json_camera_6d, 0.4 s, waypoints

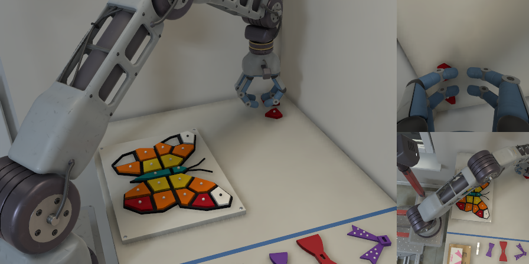R 160 -73 1304, 4 85 52, -99 9 -6, 14, tips 18 -15 130, 18 15 130, -18 15 130, -18 -15 131. Base. Camera 1468, -5 -85 -52
{"arm": {"position": [0.160, -0.073, 1.304], "rotation": [0.096, 0.513, -0.853, -0.994, 0.087, -0.060], "gripper": 0.014, "thumb": [0.018, -0.015, 0.130], "index": [0.018, 0.015, 0.130], "middle": [-0.018, 0.015, 0.130], "ring": [-0.018, -0.015, 0.131]}, "base": [0.000, 0.000, 0.000]}

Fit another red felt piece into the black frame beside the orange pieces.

{"arm": {"position": [0.196, -0.073, 1.330], "rotation": [0.123, 0.512, -0.850, -0.991, 0.109, -0.078], "gripper": 0.014, "thumb": [0.018, -0.014, 0.131], "index": [0.018, 0.014, 0.131], "middle": [-0.018, 0.015, 0.130], "ring": [-0.018, -0.015, 0.130]}, "base": [0.000, 0.000, 0.000]}
